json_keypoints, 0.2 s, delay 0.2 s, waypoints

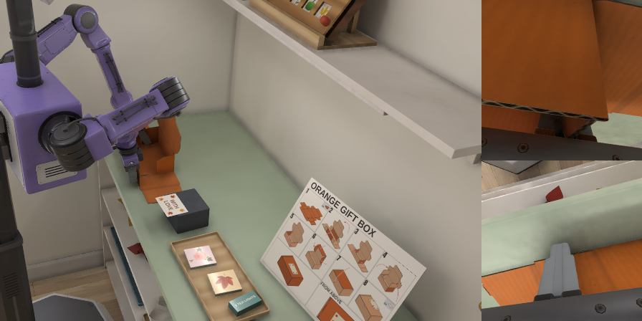R 358 29 828, 15 4 -99, 24 97 8, 0. L 531 254 820, 44 -12 -89, 26 97 -1, 7. Base. Camera -310 -1351 1874, 54 65 -53, 80 -59 9
{"right": {"points": [339.2, 23.8, 946.9, 355.2, 18.9, 827.7, 360.1, 38.3, 829.2]}, "left": {"points": [478.3, 268.8, 926.7, 534.2, 267.3, 819.6, 527.3, 241.2, 819.8]}, "base": [0.0, 0.0, 0.000]}

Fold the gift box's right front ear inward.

{"right": {"points": [391.7, 12.0, 939.1, 407.1, 23.5, 820.2, 411.7, 42.6, 824.4]}, "left": {"points": [478.6, 270.6, 913.5, 533.7, 265.5, 806.5, 528.3, 246.2, 806.6]}}
